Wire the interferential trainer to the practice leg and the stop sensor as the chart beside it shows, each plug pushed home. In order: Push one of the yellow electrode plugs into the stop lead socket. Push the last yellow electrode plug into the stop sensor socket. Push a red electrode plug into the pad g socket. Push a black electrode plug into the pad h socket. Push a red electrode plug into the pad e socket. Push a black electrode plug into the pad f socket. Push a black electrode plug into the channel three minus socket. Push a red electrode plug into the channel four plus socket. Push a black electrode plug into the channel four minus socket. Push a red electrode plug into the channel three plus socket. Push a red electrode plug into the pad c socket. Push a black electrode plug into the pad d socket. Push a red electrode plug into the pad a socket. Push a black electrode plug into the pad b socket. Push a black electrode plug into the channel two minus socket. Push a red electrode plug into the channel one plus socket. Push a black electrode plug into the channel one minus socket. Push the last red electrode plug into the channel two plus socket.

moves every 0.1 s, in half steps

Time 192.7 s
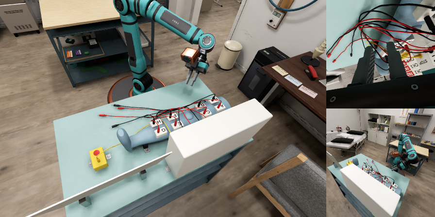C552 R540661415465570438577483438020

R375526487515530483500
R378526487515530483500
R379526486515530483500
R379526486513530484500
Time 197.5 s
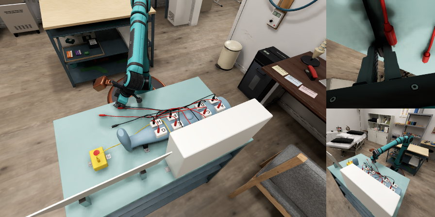C552 R442698404450587502496500400011

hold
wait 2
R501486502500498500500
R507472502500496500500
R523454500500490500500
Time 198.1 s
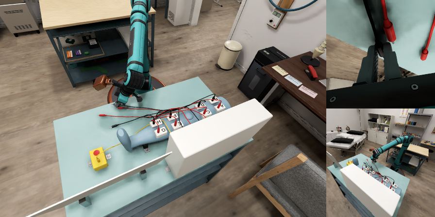C552 R442695404450587502498500400011

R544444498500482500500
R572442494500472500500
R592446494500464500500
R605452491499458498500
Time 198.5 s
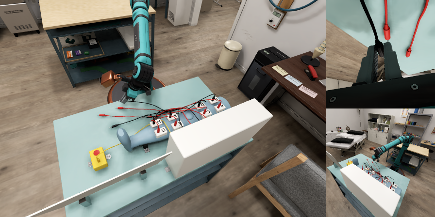C552 R456685403450586493515501401011

R611454492499454498500
R612456490499454498500
R612458490499454498500
R611458489499454498500
